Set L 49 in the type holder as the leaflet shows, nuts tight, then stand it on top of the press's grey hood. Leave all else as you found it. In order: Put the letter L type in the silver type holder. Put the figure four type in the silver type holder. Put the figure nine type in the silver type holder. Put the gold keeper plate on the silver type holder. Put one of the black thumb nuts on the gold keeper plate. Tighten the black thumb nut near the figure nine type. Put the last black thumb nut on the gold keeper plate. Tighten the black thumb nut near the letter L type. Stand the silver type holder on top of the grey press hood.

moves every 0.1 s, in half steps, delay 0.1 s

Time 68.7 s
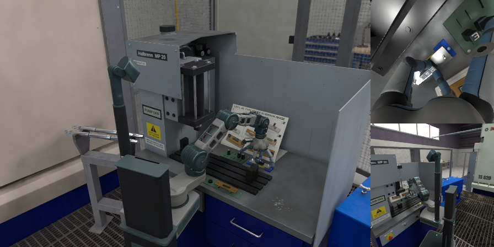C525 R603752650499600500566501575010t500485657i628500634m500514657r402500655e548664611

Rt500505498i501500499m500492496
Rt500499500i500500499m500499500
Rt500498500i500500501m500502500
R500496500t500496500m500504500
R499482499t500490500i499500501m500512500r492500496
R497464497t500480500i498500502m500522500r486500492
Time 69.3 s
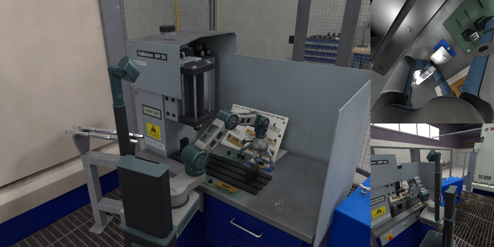C525 R603751650499600500566501575021t500479657i627500635m500519657r401500655e547663610

R484448485t500484500i498500502r485500491
R469442469i498500502m500511500r486500491
R447450449m500504500r490500493
R432464432r491500493
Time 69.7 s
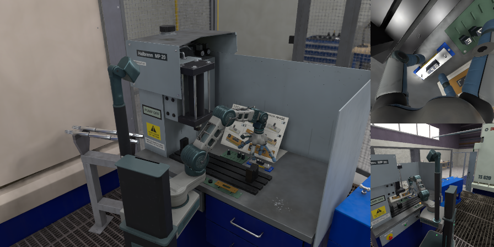C525 R597740643500600500566500576054t500463657i625500637m500537657r383500644e539653605

R425476425i499500501r493500494
R422484423
R422492423
R420496424
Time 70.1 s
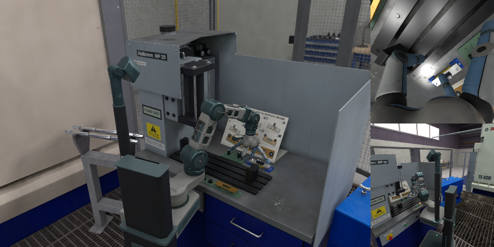C525 R580736627500600500566500576055t500463657i624500638m500537657r377500639e523641594

R422498423r499500499
R420500421
R420502421499502501500
R422506423
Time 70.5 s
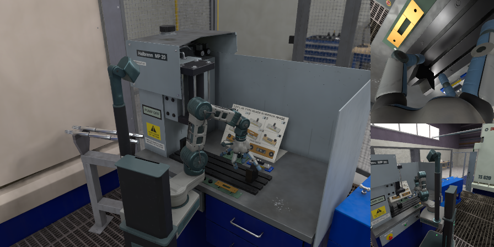C525 R563736610500600501566499575055t500463657i624500638m500537657r376500638e506636583

R422510423
R426516427e418510477
R444520443e436508514
R460522461e458500549
